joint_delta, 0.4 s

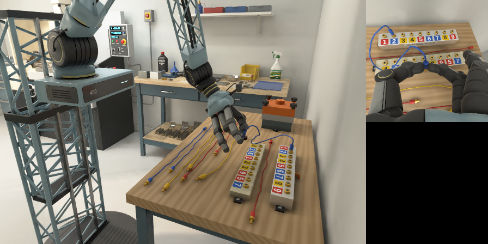R joints 17 45 35 131 48 -52 53, 699 59 1009, 67 -20 -72, -25 -97 4, 5, tips 0 -18 158, 30 94 176, 0 11 161, -30 95 176. Torso joints 650. Base. Camera 775 -762 1350, -32 88 -35, 94 34 0

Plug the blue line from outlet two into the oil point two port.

R385574493442569288601495t500516489i500499500m500474481r500500500 B500500500
